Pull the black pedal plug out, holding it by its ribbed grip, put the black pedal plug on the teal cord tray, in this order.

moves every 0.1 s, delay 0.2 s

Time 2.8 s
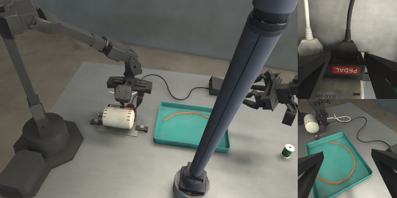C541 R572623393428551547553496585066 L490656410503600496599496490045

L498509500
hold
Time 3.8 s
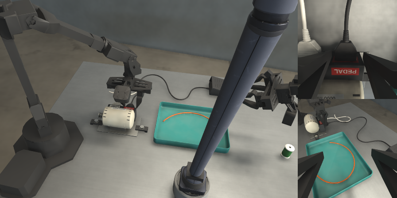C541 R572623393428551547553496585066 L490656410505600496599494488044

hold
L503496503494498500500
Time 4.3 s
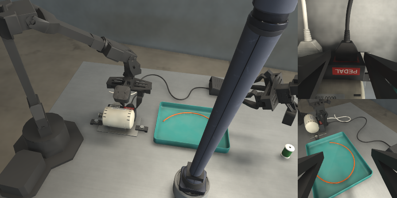C541 R572623393428551547553496585066 L490656410505600495599495489046

L503502502483497501500
L502504501488498501500
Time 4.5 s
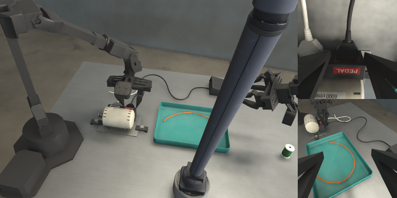C541 R572623393428551547553496585066 L489656411503599486599495491046

hold
hold
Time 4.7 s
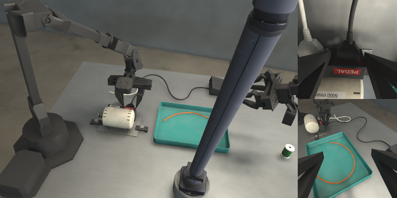C541 R572623393428551547553496585066 L489656411502597475600496492046

hold
hold
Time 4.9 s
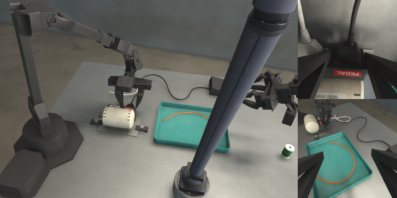C541 R572623393428551547553496585066 L489657410502595470600496494046

L504497502500499499460
L504497502500499499460
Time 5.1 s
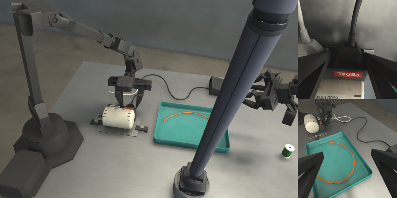C541 R572623393428551547553496585066 L489657410502595469600496494046

L504497502500499499460
L503497502500500499464
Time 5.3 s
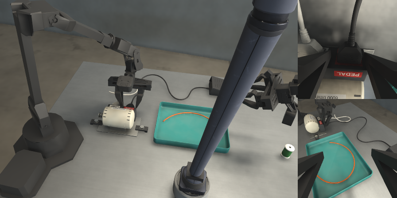C541 R572623393428551547553496585066 L489657410502595469600496494041

hold
hold
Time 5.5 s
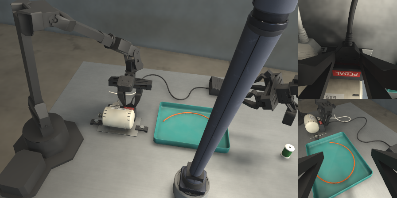C541 R572623393428551547553496585066 L490657410502595469600496494030

L502498503
L502498506
L503498510
L503498514
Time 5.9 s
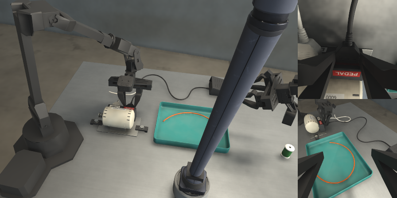C541 R572623393428551547553496585066 L490657410502595469600496494030

L504498518
L504497523
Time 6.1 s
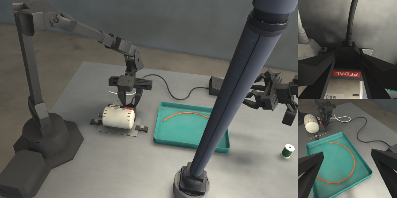C541 R572623393428551547553496585066 L490657410502595468600496493030

L505496527
L506492531504498498500
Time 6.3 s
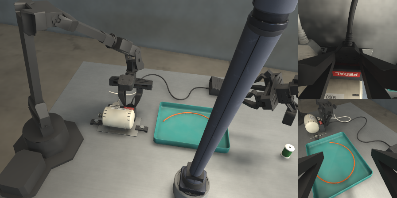C541 R572623393428551547553496585066 L490657410501594466600497493030

L505487528
L505477519
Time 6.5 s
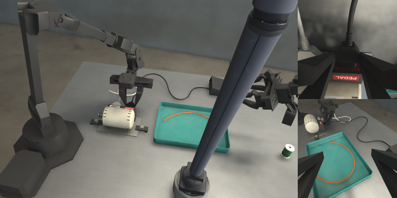C541 R572623393428551547553496585066 L490657414501595468600496493030

L504468513
L503464508
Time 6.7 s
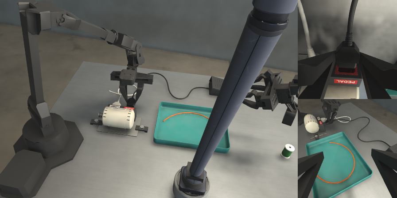C541 R572623393428551547553496585066 L490656418502595469600496494030

L503464506
L504469505
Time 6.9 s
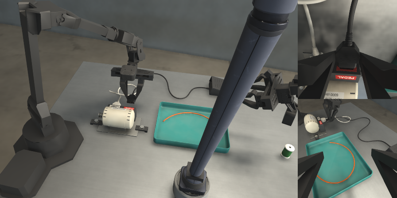C541 R572623393428551547553496585066 L490653419501595468600497494030

hold
hold
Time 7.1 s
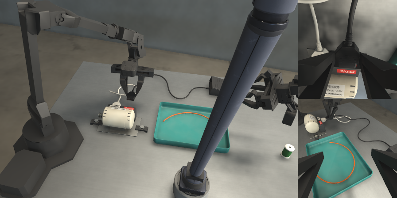C541 R572623393428551547553496585066 L490649419500594467600498494030

hold
L514479497503494496500
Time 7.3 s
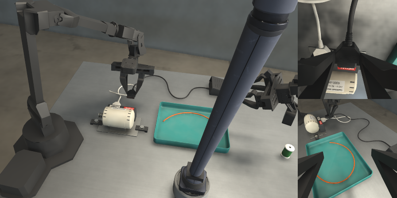C541 R572623393428551547553496585066 L490648420500594467600498494030

L526474489503488497500
L541471479503482497500
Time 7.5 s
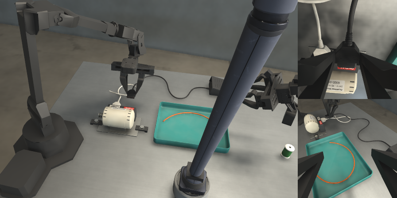C541 R572623393428551547553496585066 L490648420500594467600498494030

L551471472502479497500
L558474468502477496500
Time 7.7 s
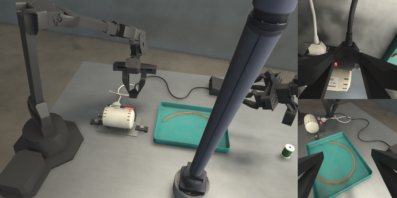C541 R572623393428551547553496585066 L494646418501594467600499502030

L562479466502476496500
L563486464501476496500
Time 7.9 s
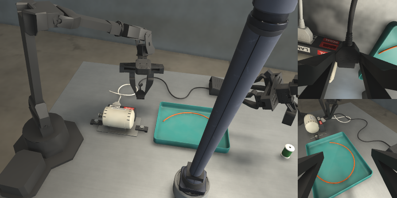C541 R572623393428551547553496585066 L501643413505595468599500515030

L563495464500476497500
L562503464500476498500
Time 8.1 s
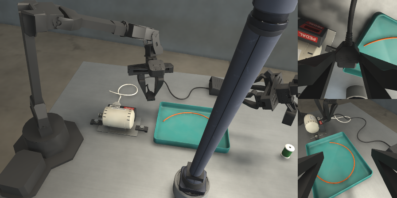C541 R572623393428551547553496585066 L510641408510595470596499529030

L561509464500476498500
L558518465499476498500
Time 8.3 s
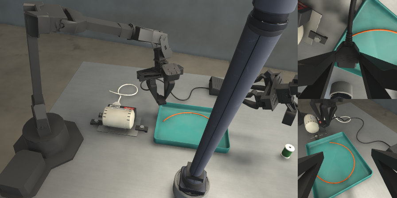C541 R572623393428551547553496585066 L519641403514595471591499542030

L553526467499477498500
L544531473499482498500
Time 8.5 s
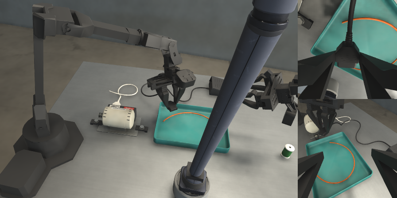C541 R572623393428551547553496585066 L528643398518595473584500554030

L534532480500488498500
L524529488
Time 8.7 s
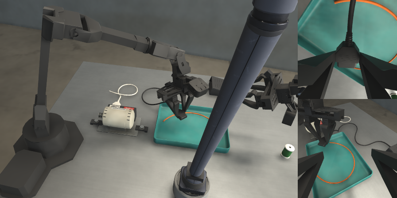C541 R572623393428551547553496585066 L535648393521595475576500565030

L517523493
L511517497
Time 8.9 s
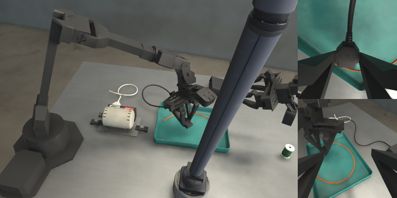C541 R572623393428551547553496585066 L540654390522595476572501569030

L508512498
L506507499
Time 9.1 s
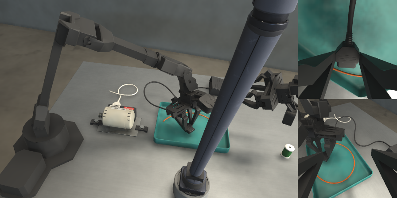C541 R572623393428551547553496585066 L541658389522595477572500570030

hold
L502501499
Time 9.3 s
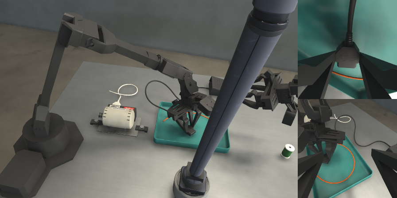C541 R572623393428551547553496585066 L542660389523595477571500570030

hold
L501499499500500499518
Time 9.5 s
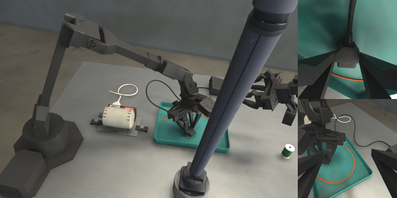C541 R572623393428551547553496585066 L543661389523594477571499570030

L501497499
L501495499
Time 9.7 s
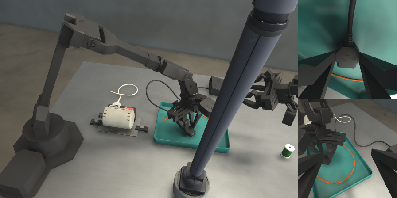C541 R572623393428551547553496585066 L543661389523594477571499570032

L501493498
L501490498
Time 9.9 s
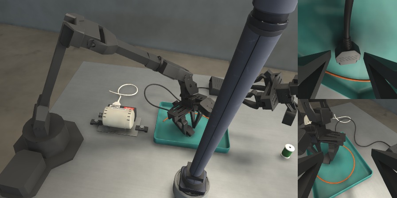C541 R572623393428551547553496585066 L543661389524594477571499570048

L501486499
L502480500500500498500
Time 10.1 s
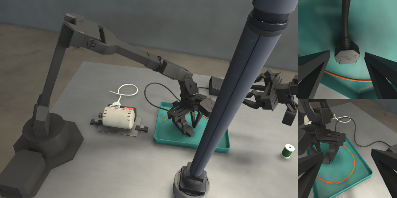C541 R572623393428551547553496585066 L543661389523594477571499570048

L503468500502499494500
L505454500504497489507
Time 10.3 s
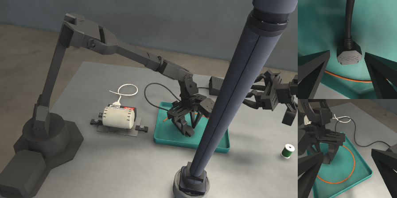C541 R572623393428551547553496585066 L542661388522595477571501570048

L505441500506496483500
L503436500508494478511
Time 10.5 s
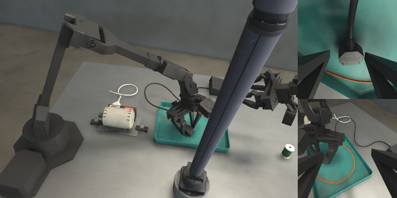C541 R572623393428551547553496585066 L542660388522595477571501570048

L500437500509493475500
L498438500510493473503
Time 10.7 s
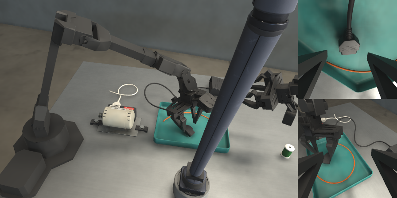C541 R572623393428551547553496585066 L542654388529594480569494572059

L495439500510493473500
L492440499510493473500
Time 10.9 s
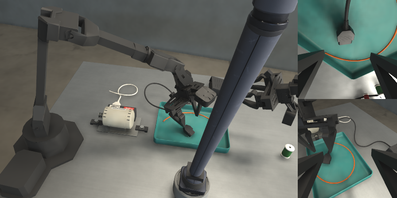C541 R572623393428551547553496585066 L542647389539591486565483574066

L488441499509492473500
L485442498509493473500
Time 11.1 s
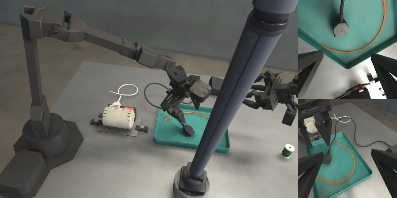C541 R572623393428551547553496585066 L541640389550586493559472575066

L484447498509494475500
L485453498508495478500
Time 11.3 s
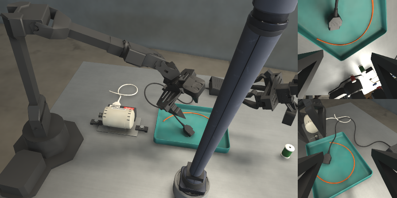C541 R572623393428551547553496585066 L539634389561580499552461576066

L489464497506497484500
hold
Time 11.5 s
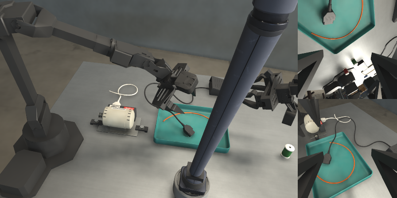C541 R572623393428551547553496585066 L537628389569572505544452576066

hold
hold
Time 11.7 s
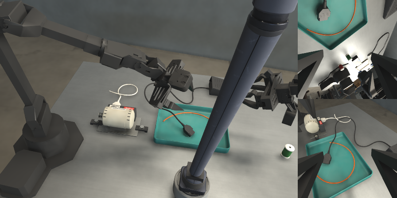C541 R572623393428551547553496585066 L535624388573567509539447576066

hold
hold
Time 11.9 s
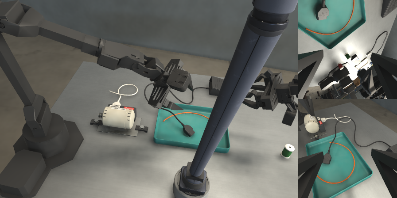C541 R572623393428551547553496585066 L535624388574566509539446575066

hold
hold
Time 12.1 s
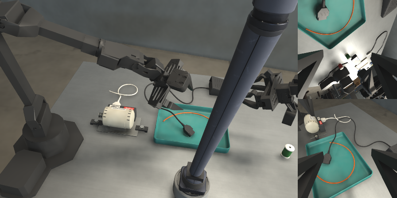C541 R572623393428551547553496585066 L535624388574566510539446575066

hold
hold
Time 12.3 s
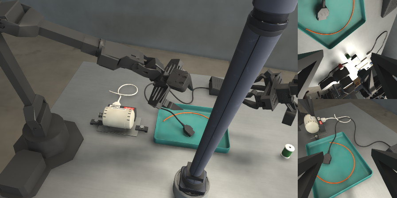C541 R572623393428551547553496585066 L535624388574566510539446575066

hold
hold
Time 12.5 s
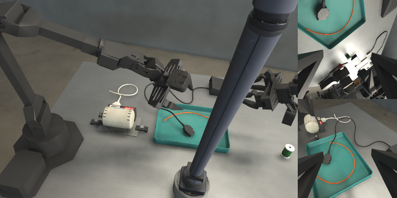C541 R572623393428551547553496585066 L535624388574566510539446575066

hold
hold
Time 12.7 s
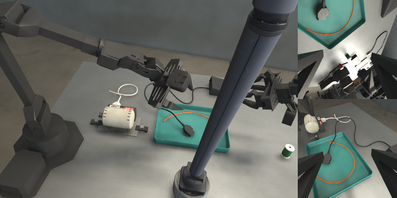C541 R572623393428551547553496585066 L535624388574566510539446575066

done
